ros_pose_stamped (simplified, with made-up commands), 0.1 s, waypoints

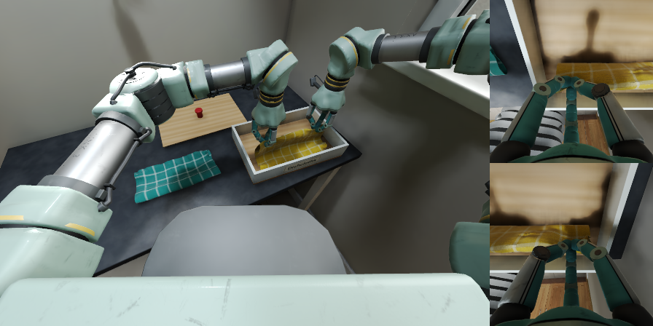R 561 -258 853, -1 0 -100, -19 -98 0, 0, tips 0 -6 148, 6 3 149, -10 5 148. L 497 -73 853, 0 0 -100, 76 -65 0, 0, tips 0 5 148, 6 -3 148, -11 -6 148. Base. Camera 100 -3 1280, 58 0 -81, -1 -100 0
right_pose: {position: {x: 0.5609, y: -0.2584, z: 0.8528}, orientation: {x: -0.996, y: 0.095, z: 0.004, w: 0.001}}
right_gripper: {position: 0.0000}
right_thumb: {thumb_x: 0.0000, thumb_y: -0.0065, thumb_z: 0.1479}
right_index: {index_x: 0.0055, index_y: 0.0028, index_z: 0.1486}
right_middle: {middle_x: -0.0095, middle_y: 0.0050, middle_z: 0.1483}
left_pose: {position: {x: 0.4966, y: -0.0733, z: 0.8525}, orientation: {x: 0.909, y: 0.416, z: -0.001, w: 0.000}}
left_gripper: {position: 0.0004}
left_thumb: {thumb_x: 0.0000, thumb_y: 0.0053, thumb_z: 0.1476}
left_index: {index_x: 0.0065, index_y: -0.0030, index_z: 0.1477}
left_middle: {middle_x: -0.0107, middle_y: -0.0058, middle_z: 0.1476}
base: {forward: 0.0000, left: 0.0000, turn_left: 0.000}

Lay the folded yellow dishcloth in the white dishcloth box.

right_pose: {position: {x: 0.6087, y: -0.2412, z: 0.8089}, orientation: {x: -0.994, y: 0.106, z: 0.000, w: -0.001}}
right_gripper: {position: 0.0064}
right_thumb: {thumb_x: 0.0000, thumb_y: 0.0082, thumb_z: 0.1399}
right_index: {index_x: -0.0132, index_y: -0.0072, index_z: 0.1366}
right_middle: {middle_x: 0.0088, middle_y: -0.0056, middle_z: 0.1373}
left_pose: {position: {x: 0.5442, y: -0.0562, z: 0.8092}, orientation: {x: 0.914, y: 0.405, z: 0.000, w: -0.002}}
left_gripper: {position: 0.0021}
left_thumb: {thumb_x: 0.0000, thumb_y: -0.0079, thumb_z: 0.1405}
left_index: {index_x: -0.0103, index_y: 0.0063, index_z: 0.1369}
left_middle: {middle_x: 0.0058, middle_y: 0.0041, middle_z: 0.1378}
base: {forward: -0.0002, left: 0.0003, turn_left: 0.000}
